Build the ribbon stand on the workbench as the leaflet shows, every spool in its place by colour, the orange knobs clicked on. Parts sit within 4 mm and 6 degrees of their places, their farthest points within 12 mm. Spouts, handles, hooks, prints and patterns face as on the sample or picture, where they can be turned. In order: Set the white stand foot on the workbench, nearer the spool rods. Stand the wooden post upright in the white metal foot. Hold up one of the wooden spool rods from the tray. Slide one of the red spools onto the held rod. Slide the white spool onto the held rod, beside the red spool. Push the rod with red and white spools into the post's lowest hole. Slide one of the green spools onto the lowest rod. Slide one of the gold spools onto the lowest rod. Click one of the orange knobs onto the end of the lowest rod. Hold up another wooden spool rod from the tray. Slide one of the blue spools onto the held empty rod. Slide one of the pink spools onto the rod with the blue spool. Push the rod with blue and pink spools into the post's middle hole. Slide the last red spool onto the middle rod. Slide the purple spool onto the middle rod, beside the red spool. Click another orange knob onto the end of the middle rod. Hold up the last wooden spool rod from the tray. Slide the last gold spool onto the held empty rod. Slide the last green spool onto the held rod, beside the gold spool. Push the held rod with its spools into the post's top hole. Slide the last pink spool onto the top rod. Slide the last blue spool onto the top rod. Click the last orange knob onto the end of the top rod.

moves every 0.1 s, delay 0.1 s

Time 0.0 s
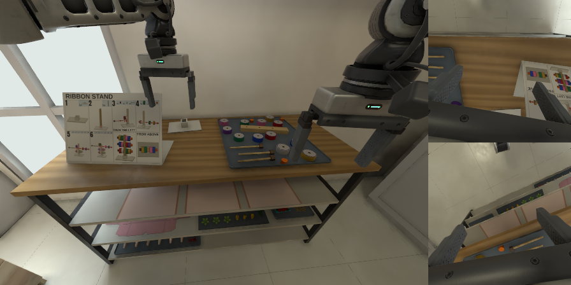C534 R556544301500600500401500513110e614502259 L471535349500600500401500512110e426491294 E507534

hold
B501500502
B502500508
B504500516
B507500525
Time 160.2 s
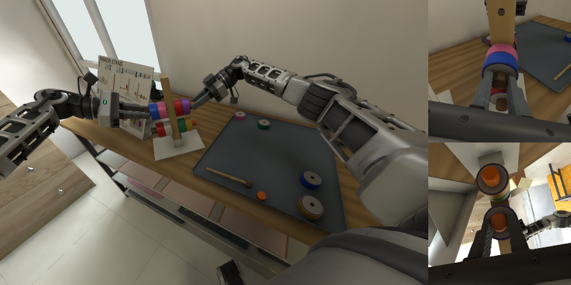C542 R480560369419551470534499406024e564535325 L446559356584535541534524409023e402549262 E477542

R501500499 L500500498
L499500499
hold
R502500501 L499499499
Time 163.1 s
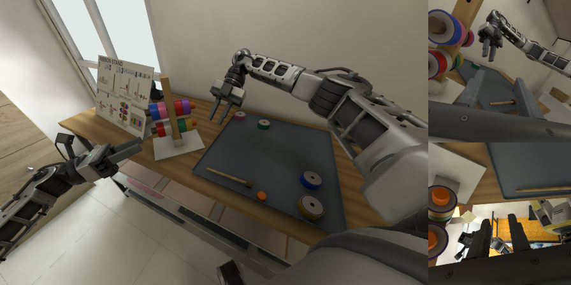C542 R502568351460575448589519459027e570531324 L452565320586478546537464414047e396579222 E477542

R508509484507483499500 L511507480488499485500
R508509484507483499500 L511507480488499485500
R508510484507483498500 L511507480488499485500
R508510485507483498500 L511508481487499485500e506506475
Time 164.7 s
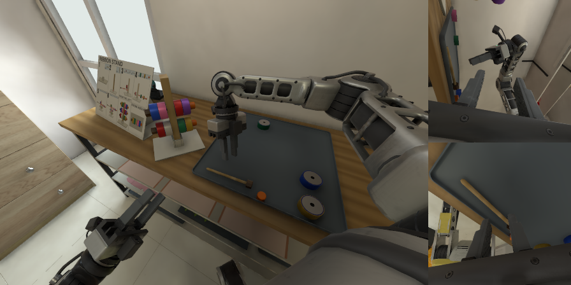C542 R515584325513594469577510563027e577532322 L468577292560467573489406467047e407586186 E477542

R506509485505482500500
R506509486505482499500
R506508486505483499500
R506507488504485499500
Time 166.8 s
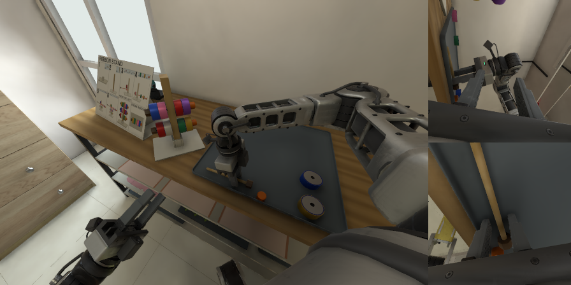C542 R520599315523597488545500589015e579536321 L468576292560467573489406467047e407586186 E477542

hold
hold
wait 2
R499491500
R499481500
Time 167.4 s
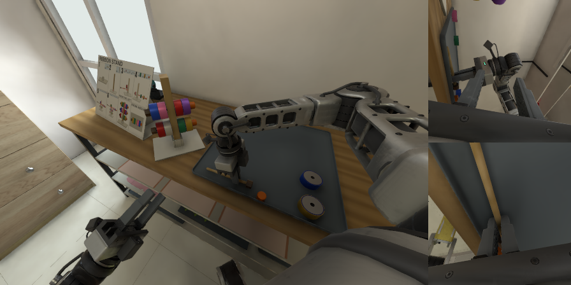C542 R520598315523597488545500589007e579535321 L468576292560467573489406467047e407586186 E477542

R496476500501503500500
R493476499503507500500
R487481499505511500500
R483487500506514500500
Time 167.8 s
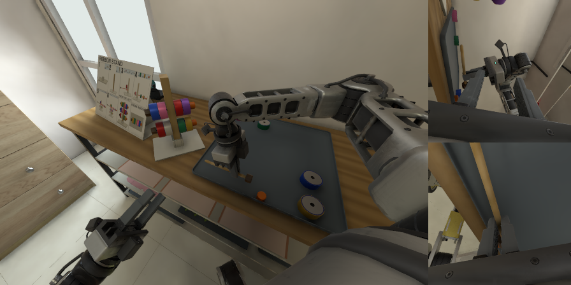C542 R518589315522597490551497586007e578532321 L468576292560467573489406467047e407586186 E477542

R481490500507516500500
R480491499508517501500
R480492499508517502500
R480492499507517502500
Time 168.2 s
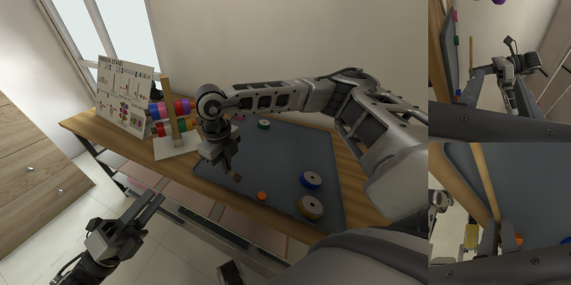C542 R510585314520598495570489571007e572530324 L468576292560467573489406467047e407586186 E477542

R480491499506518502500
R480491499506518502500
R480492500506517502500
R480492500506517503500
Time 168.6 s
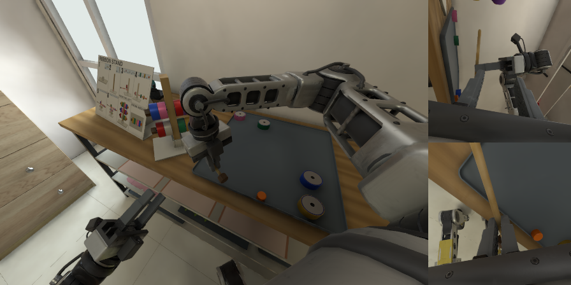C542 R500581314516599500588486546007e562527325 L468576292560467573489406467047e407586186 E477542

R480491499506518503500
R480491499506518503500
R480491499506517503500
R480491499506517504500e483491500
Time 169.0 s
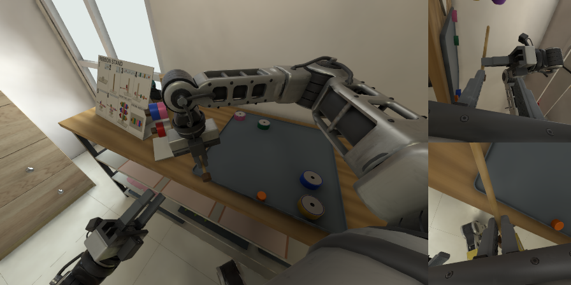C542 R493577314513599505596486524007e557526326 L468576292560467573489406467047e407586186 E477542

R480491499505518504500e485491500
R480492499504518504500e483492499
R480492499504518504500
R480492498504517505500
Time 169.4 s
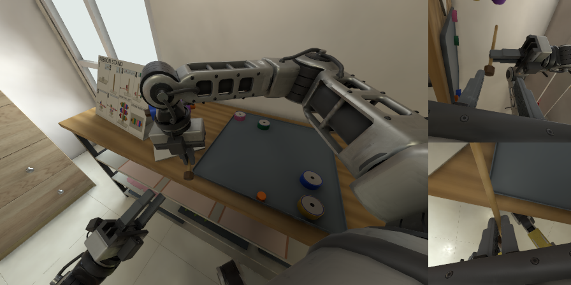C542 R484573313509599509600491497007e550522326 L468576292560467573489406467047e407586186 E477542

R480491498504517505500
R481493496504516504500
R484497492503512503500
R488500490502507502500
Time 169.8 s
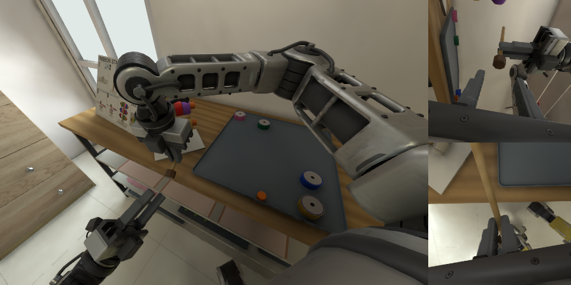C542 R476570312506599513596498472007e543520325 L468576292560467573489406467047e407586186 E477542

R494501493
R498501498500501501500
hold
hold
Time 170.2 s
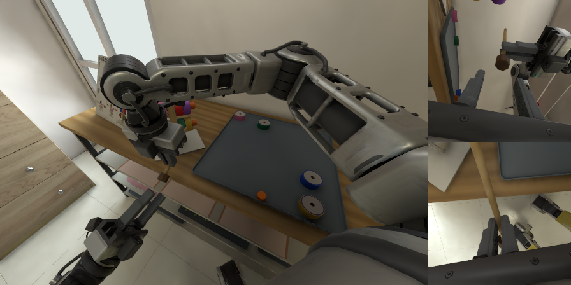C542 R473571310505599514595500468007e539519324 L468576292560467573489406467047e407586186 E477542

L501497505
L502495511500501500500
L504494516
L504493517
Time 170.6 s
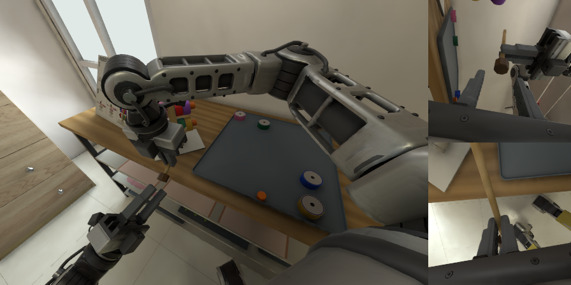C542 R473571310505599514595500468007e539519325 L469575295560467572489406467047e407587188 E477542

L504493515
L504495511
L502498506
L501499502
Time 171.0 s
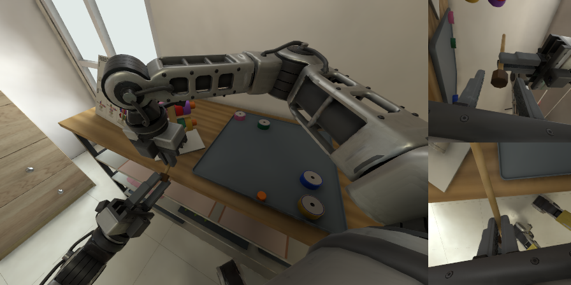C542 R473571310505599514595500468007e539519324 L471572300561467572489406467047e407588195 E477542

hold
L500500500500500500460
L500500500500500500460
L500500500500500500468
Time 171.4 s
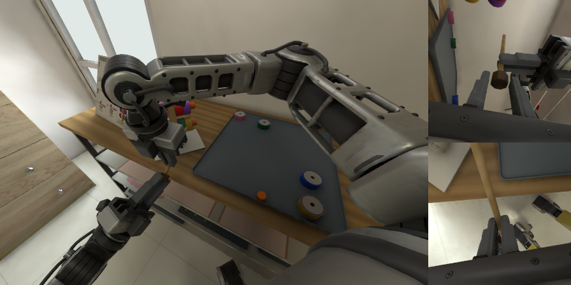C542 R473571310505599514595500468007e539519325 L471572301561467572489406467023e407589196 E477542

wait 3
R500500500500500499527
hold
R500500500500500500500
hold
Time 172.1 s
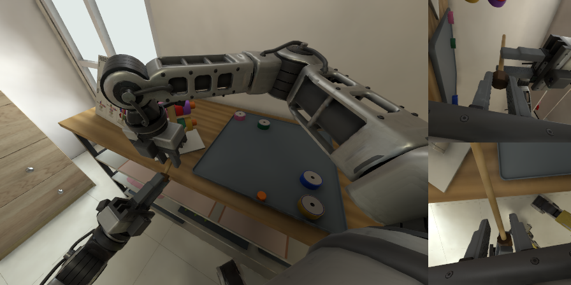C542 R473571310505599514595499468034e539519324 L471572301560467572489406467023e407589196 E477542

R500494499
R501485497499499500500
R504481496498496499500
R510484496498492498500
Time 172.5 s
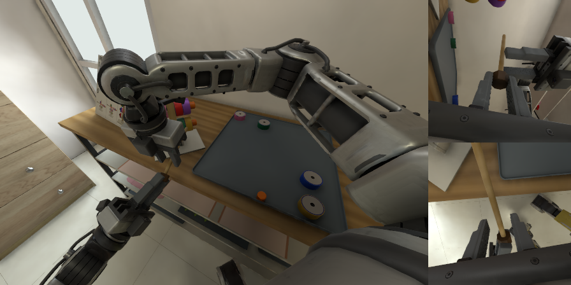C542 R474566309505599513595499469034e540517324 L471572301561467572489406467023e407589196 E477542

R517492496496488498540e516493501
R523501495494484497540e521498502
R525506496494482497530 L500500500
R525507496494482497500
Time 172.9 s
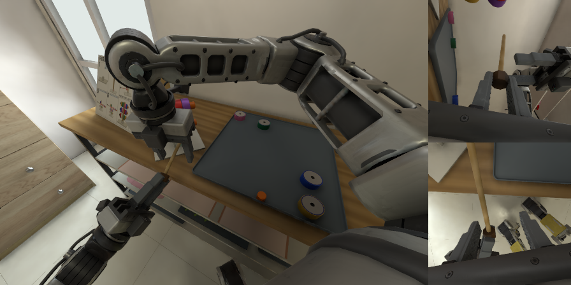C542 R480564307506599509599495485074e545515325 L471572301561467572489406467023e407589196 E477542

R525507496493482498500
R525507495493482499500
R525507495493482500500
R524507495493482500500
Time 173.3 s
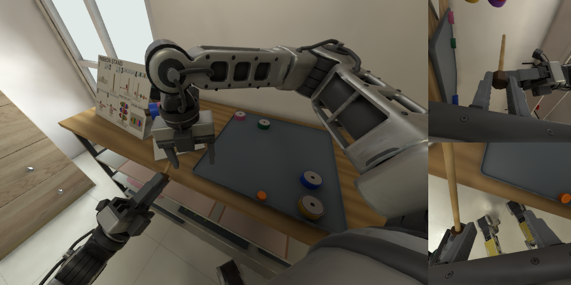C542 R491567305507600501599493513076e556520326 L471572301561467572489406467023e407589195 E477542

R524507496493482501500
R525507496493482501500
R525507496493482502500
R524507496493482503500
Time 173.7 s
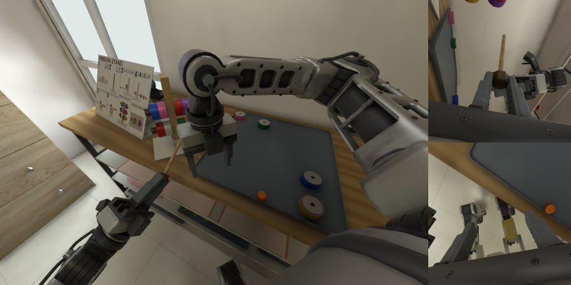C542 R501570303507599492592497540076e567524324 L471572301561467572489406467023e407589196 E477542

R524507496493482504500
R524506495493482505500
R524506495494483506500
R524507496494483506500
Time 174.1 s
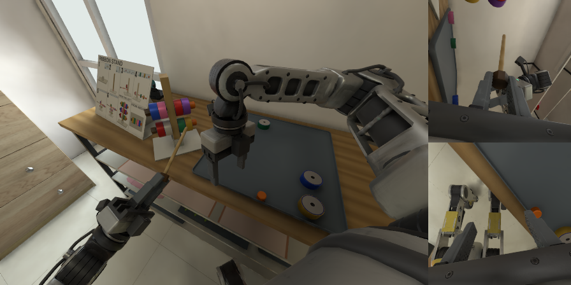C542 R513573301503598482576509565076e584530319 L471572301561467572489406467023e407589196 E477542

R523507496494483507500
R523506496494483508500
R523506496495483508500
R523506496496483509500
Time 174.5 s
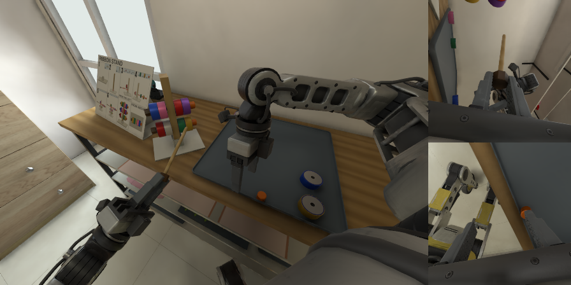C542 R522575300498597475558521578076e594532313 L471572301561467572489406467023e407589196 E477542

R523506496497484510500
R522506496497484511500
R522506496497484511500
R522506496497484511500
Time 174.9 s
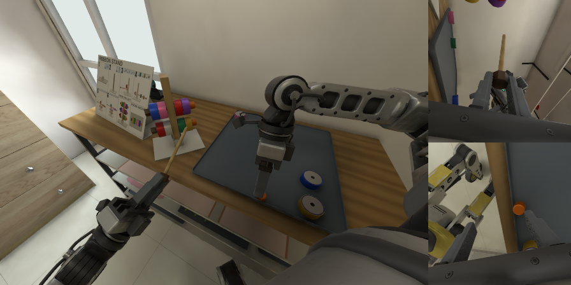C542 R532578298491595469534532588076e607533301 L471572301561467572489406467023e407589196 E477542

R522506496498484512500
R522506497500485513500
R522506497501486513500
R522506497501486513500
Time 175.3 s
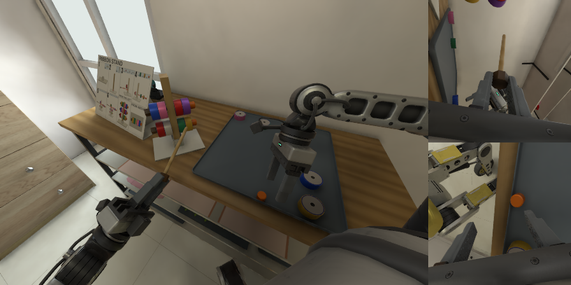C542 R542581296480591463504538592076e619529284 L471572301561467572489406467023e407589196 E477542

R521506497502486514500
R521506496502486514500
R521505497503486514500
R521505497504487514500
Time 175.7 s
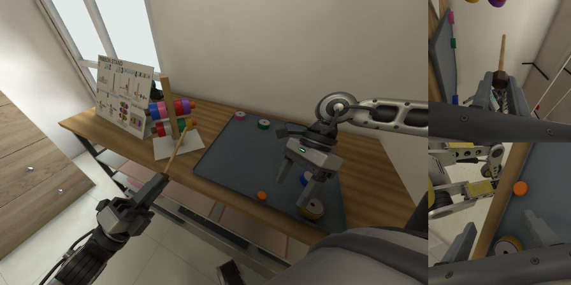C542 R550583295471587461481535592076e623525273 L471572301561467572489406467023e407589196 E477542

R521506497505488514500e506496471
R521506498506488515500
R520505498507488515500
R520505498507489514500
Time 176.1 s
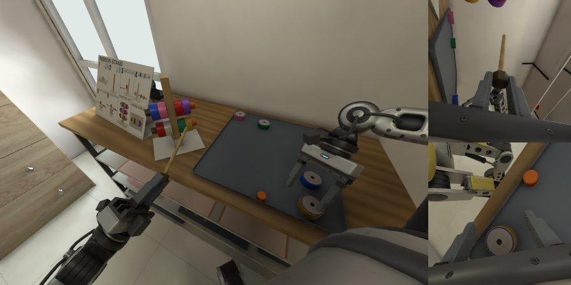C542 R560586294460583461458521588076e626523261 L471572301561467572489406467023e407589196 E477542

R519505498507490513500
R516504498506491511500
R510502498504494508500
R505501499
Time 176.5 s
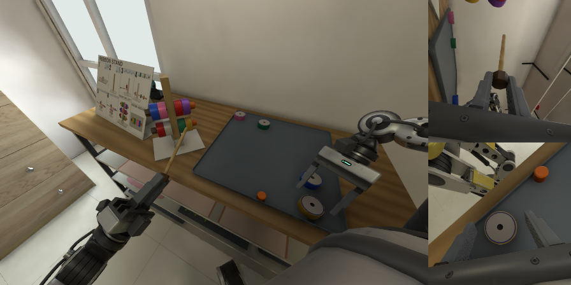C542 R567588293450578462443503582076e626522253 L471573301561467572489406467023e407589196 E477542

hold
hold
R499506500500499500500
R498512499
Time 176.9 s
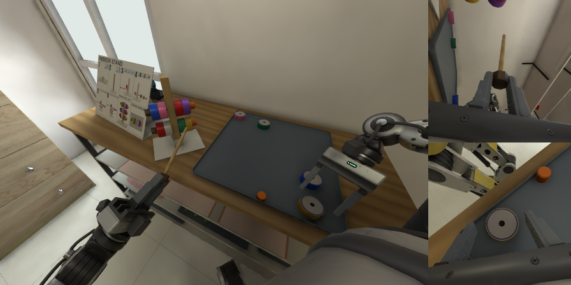C542 R569588293448577462441500581076e626522252 L471572301561467572489406467023e407589196 E477542

R497516499
R497518499
R498517499
R499513499
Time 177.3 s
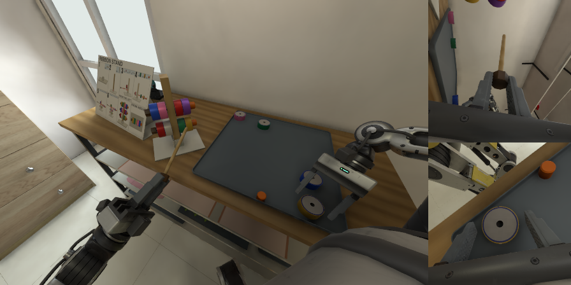C542 R568595292448576462441500581076e626523256 L471572301561467572489406467023e407589195 E477542

R500507499
hold
hold
R500500500500500500460
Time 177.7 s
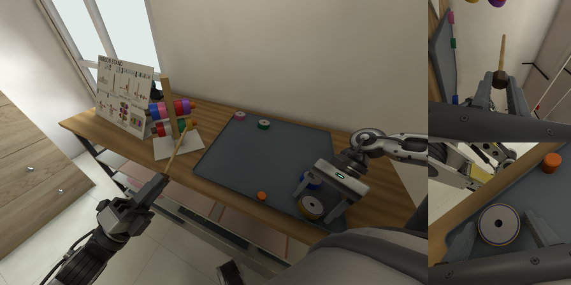C542 R568598292448576462441500581076e626523256 L471572301561467572489406467023e407589195 E477542

R500500500500500500460
R499500501500500500460
R499500501500500500490
R500500500500500500490
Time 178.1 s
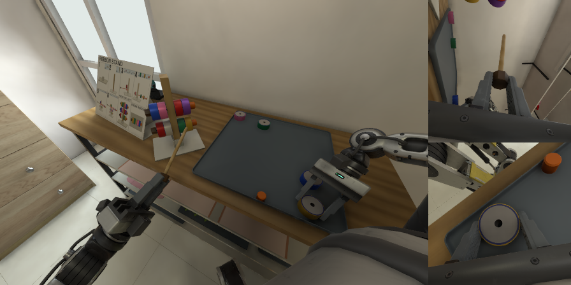C542 R567598292448576462441500581056e626523257 L471572301561467572489406467023e407589196 E477542

R500500500500500500490
hold
R500500500
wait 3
R500490500
R499480501499501500500
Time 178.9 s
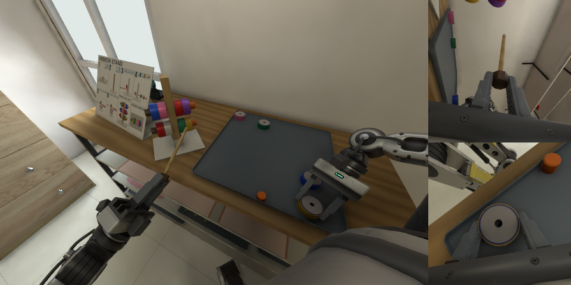C542 R567598292448576462441500581056e626523257 L471573301561467572489406467023e407589195 E477542

R493474503497502501500
R485474507494503504500
R475478513490506506500
R468483518486508507500
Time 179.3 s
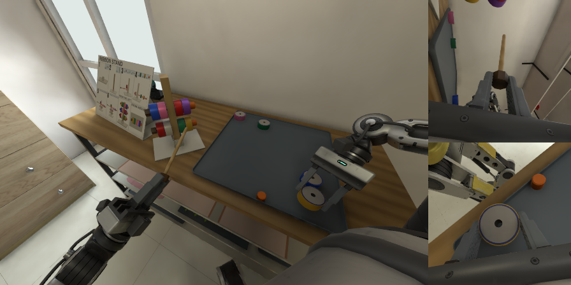C542 R563587294444572459444503583056e626522256 L471572301561467572489406467023e407589196 E477542

R464486520485508508500
R463486520484508508500
R462485520483508507500
R462485521483507506500
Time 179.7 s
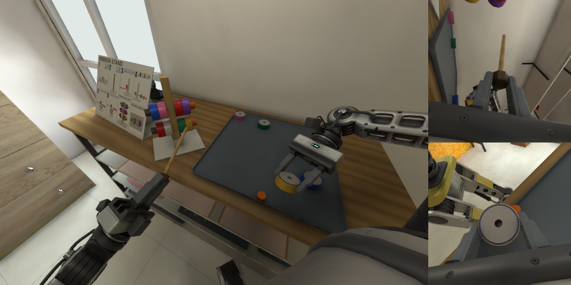C542 R545580304431553451454520586056e623528275 L471572301561467572489406467023e407589195 E477542

R461485522483506505500
R461485523482506505500
R460485524481505504500
R459484524481504503500
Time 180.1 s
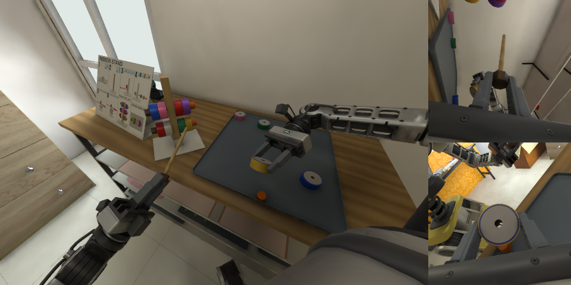C542 R529573314424533445459540582056e615533292 L471572301561467572489406467023e407589195 E477542

R457483525482504503500e472508537
R456483526482504502500
R456483527482502501500
R455484527481501500500
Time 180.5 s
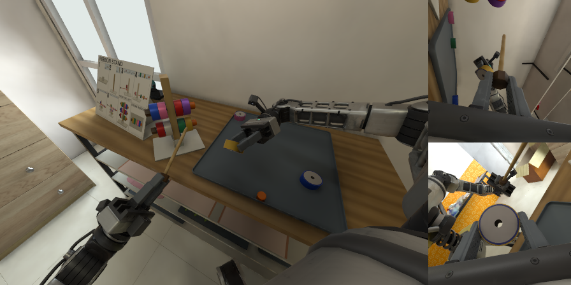C542 R512567323421518442460558571056e605536303 L471573301561467572489406467023e407589195 E477542

R455484527482501499500
R455484527483501499500
R457484525485500499500e456502523
R460487521487500499500
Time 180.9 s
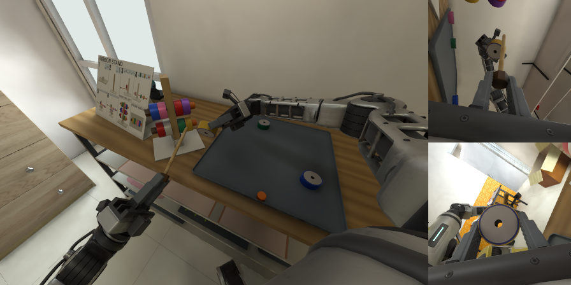C542 R491559336421501439461577552056e582540319 L471572301560467572489406467023e407589195 E477542

R470492511491500499500
R481497502495500500500
R492500499 L500500500
hold
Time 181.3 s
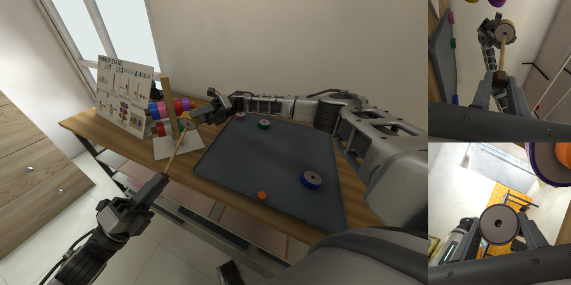C542 R481557339421496439462581544056e574540322 L471572301561467572489406467023e407589196 E477542

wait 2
R500500500
hold
R500501499
R499502497
R498503493
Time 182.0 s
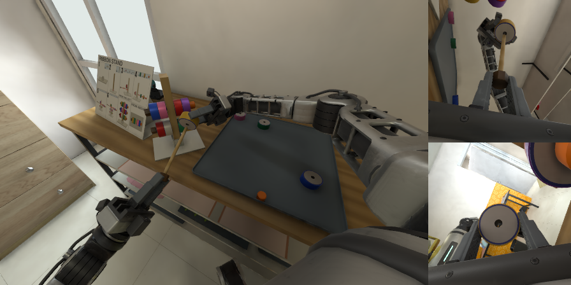C542 R481557339421496439462581545056e574541322 L471572301561467572489406467023e407589196 E477542

R497505489
R496507484
R494508479
R492510474
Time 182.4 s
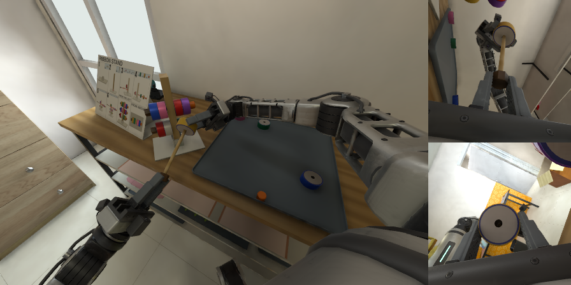C542 R479560332421496439462581545056e576542321 L471572301561467572489406467023e407589196 E477542

R490512471
R490512469
R490512468
R490512469
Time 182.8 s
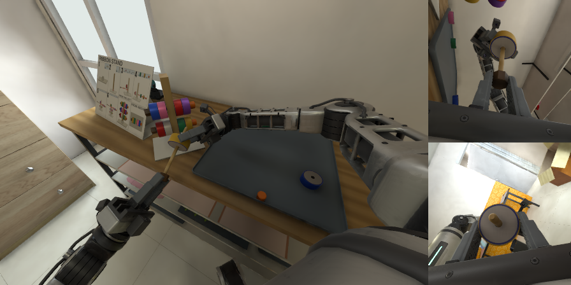C542 R476564320421496439462581545056e578544320 L471572301561467572489406467023e407589196 E477542

R490512470e500504499
R490511472
R492509476
R495507484
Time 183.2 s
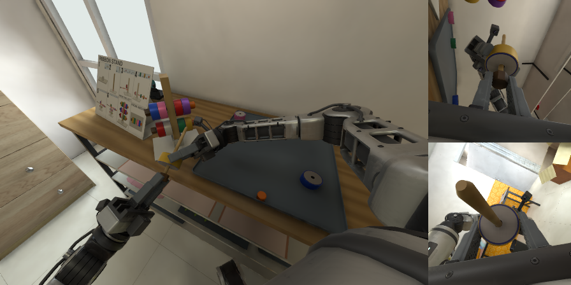C542 R471569308421496439462581545056e579547319 L471572301561467572489406467023e407589196 E477542

hold
hold
hold
hold
R500500500500500499516
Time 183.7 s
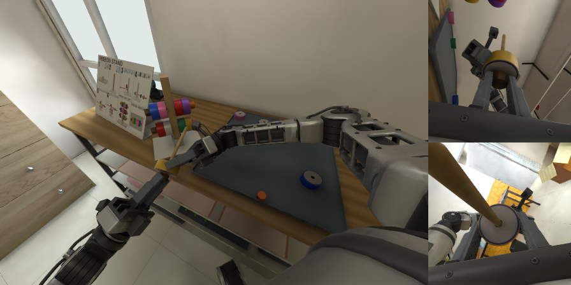C542 R470571305421496439462581545056e579548319 L471572301561467572489406467023e407589196 E477542

hold
hold
hold
R502500501
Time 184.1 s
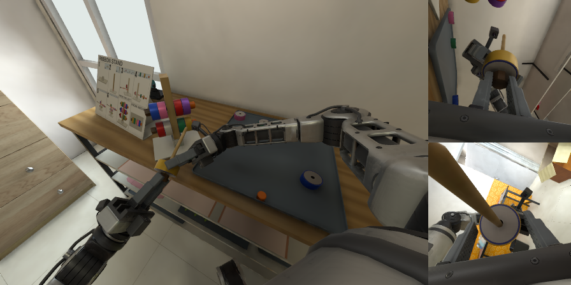C542 R470571305421497439463581545072e579548319 L471572301561467572489406467023e407589196 E477542

R511502505
R523504512
R532504520503501499500
R536502525507502498511
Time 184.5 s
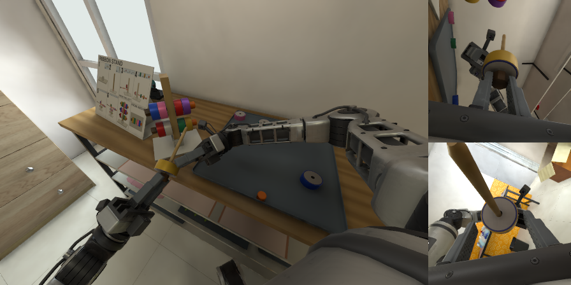C542 R479572310420498440463581546072e584547316 L471572301561467572489406467023e407589195 E477542

R536498529512503497500
R535496532515504495500
R534495534516504493500e520476491
R534496535517504493500
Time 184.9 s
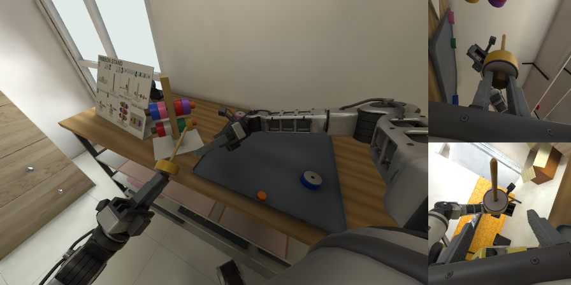C542 R492571321418513444470573561083e592541313 L471572301561467572489406467023e407589196 E477542

R534498536517504493500
R534501537517505492500
R535502537516505491500
R536503537516505490500
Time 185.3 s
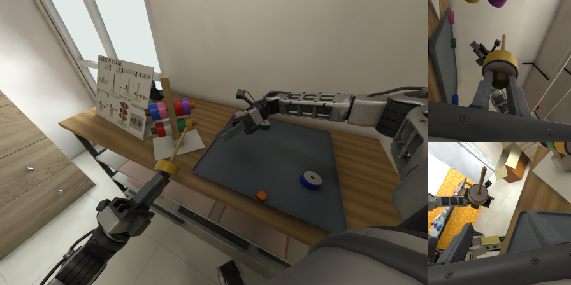C542 R509571339418538458484556581083e600533309 L471573301561467572489406467023e407589196 E477542

R537505538516506490500
R537506539515506489500
R538508540514506489500
R538510540514506488500e501493501
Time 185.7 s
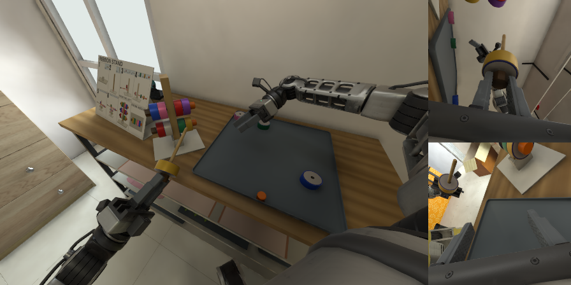C542 R525573356422558476499538593083e602531307 L471573301561467572489406467023e407589195 E477542

R539512540513506488500e499493502
R539513540512506487500e496495503
R540516540511507487500e494497505
R539517540510507487500
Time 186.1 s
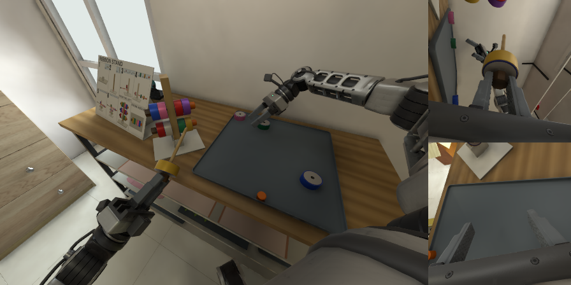C542 R540578371432573492512522597083e602529307 L471573301561467572489406467023e407589195 E477542

R539519539509507487500
R538520537509507487500
R533519532507507489500
R525515525505506491500
